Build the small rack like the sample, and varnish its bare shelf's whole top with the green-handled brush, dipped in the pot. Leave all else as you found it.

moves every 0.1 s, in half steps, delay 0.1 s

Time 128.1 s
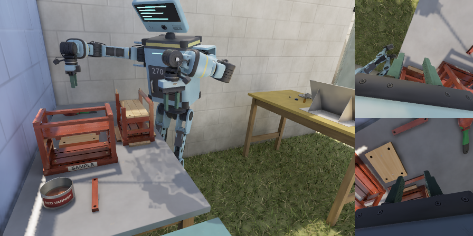C522 R348577555500600500477500597045e354530631 L495577469500600500416500445042e557540511

hold
hold
hold
R504502500500500500525
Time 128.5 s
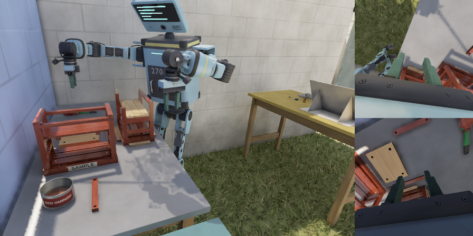C522 R348577554500600500477500597045e353530630 L495577469500600500416500445042e557540511

R519516496501498497500
R535532493501496495500
R554548489502496492500
R568558486503494489500
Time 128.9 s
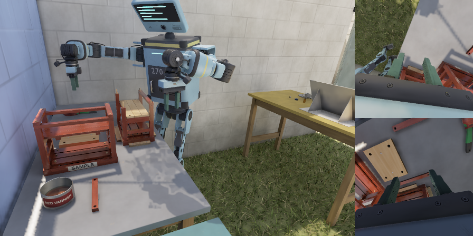C522 R351580553501600501476500597066e353532630 L495577469500600500416500445042e557540511

R575566486505492488500
R577568485503492489500
R575568486503494489500e511528475
R576568488503494489500
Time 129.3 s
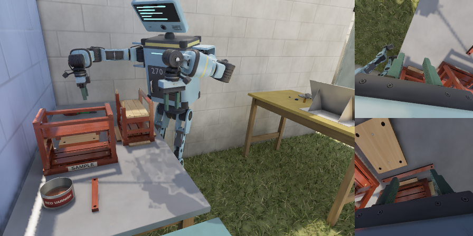C522 R366593551509600504471499596070e355539625 L495577469500600500416500445042e557540511

R578566487503494489500
R577566485504492486500
R571562487503494489500
R563556489501494490500
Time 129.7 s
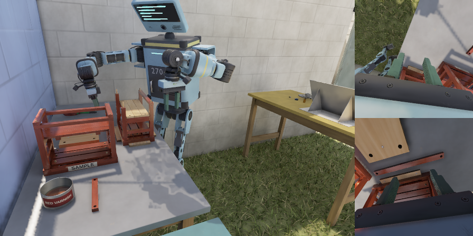C522 R384609547518598507465499594070e358546618 L495577469500600500416500445042e557540511

R551544492502496492500
R534530494501498495500
R517514497501498497500
hold
